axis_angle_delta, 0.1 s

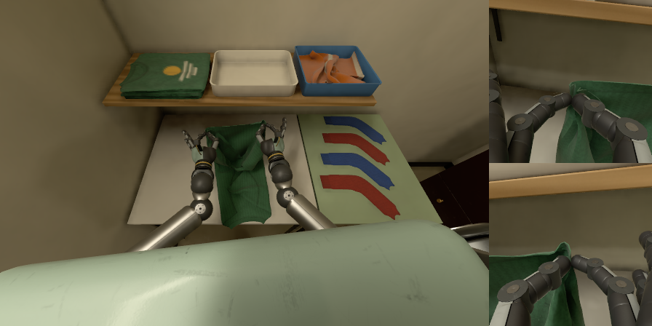R 609 -152 1062, 100 6 -1, 6 -100 0, 0, tips 0 -9 145, 23 78 145, 0 8 148, -23 77 145. L 598 101 1052, 100 -3 -9, -3 -100 2, 0, tips 0 11 143, 23 -84 143, 0 -6 146, -23 -86 142. Base. Head -6 59. Camera 121 -8 1596, 51 -6 -86, -11 -99 0

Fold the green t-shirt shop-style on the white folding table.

right position: 3.0 0.1 0.2; rotation: -0.07 -0.65 -0.76 0.7; thumb: 0.0 3.2 -2.1; index: 0.0 0.0 0.0; middle: 0.0 -4.7 -4.0; ring: 0.0 0.0 0.0
left position: 3.1 0.1 0.2; rotation: -0.51 -0.74 0.43 1.2; thumb: 0.0 -3.0 -1.9; index: 0.0 -0.5 -0.4; middle: 0.0 4.4 -3.7; ring: 0.0 -0.1 0.0
base: 0.0 0.0 0.0
